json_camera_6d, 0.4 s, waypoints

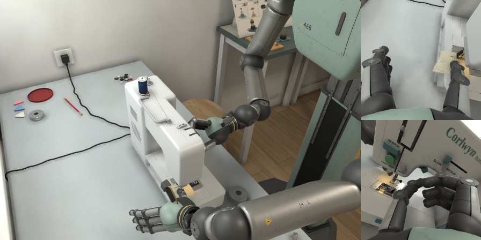R 25 77 910, -83 39 -39, -48 -87 14, 0, tips 0 0 145, 23 11 108, 0 11 108, -23 11 108. L -57 239 822, -50 7 86, 78 -39 49, 126, tips 0 76 145, 23 -74 147, 0 -74 147, -23 -74 147. Base. Camera 1553, 1 -78 -63
{"right": {"position": [0.025, 0.077, 0.910], "rotation": [0.285, -0.306, -0.909, -0.477, -0.867, 0.142], "gripper": 0.000, "thumb": [0.000, 0.000, 0.145], "index": [0.023, 0.011, 0.108], "middle": [0.000, 0.011, 0.108], "ring": [-0.023, 0.011, 0.108]}, "left": {"position": [-0.057, 0.239, 0.822], "rotation": [-0.374, -0.917, -0.141, 0.779, -0.393, 0.488], "gripper": 0.126, "thumb": [0.000, 0.076, 0.145], "index": [0.023, -0.074, 0.147], "middle": [0.000, -0.074, 0.147], "ring": [-0.023, -0.074, 0.147]}, "base": [0.000, 0.000, 0.000]}

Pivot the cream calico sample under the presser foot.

{"right": {"position": [0.025, 0.077, 0.910], "rotation": [0.284, -0.306, -0.909, -0.477, -0.867, 0.142], "gripper": 0.000, "thumb": [0.000, 0.000, 0.146], "index": [0.023, 0.011, 0.109], "middle": [0.000, 0.011, 0.108], "ring": [-0.023, 0.011, 0.108]}, "left": {"position": [-0.056, 0.245, 0.825], "rotation": [-0.374, -0.916, -0.141, 0.779, -0.393, 0.488], "gripper": 0.126, "thumb": [0.000, 0.076, 0.145], "index": [0.023, -0.074, 0.147], "middle": [0.000, -0.074, 0.147], "ring": [-0.023, -0.074, 0.147]}, "base": [0.000, 0.000, 0.000]}
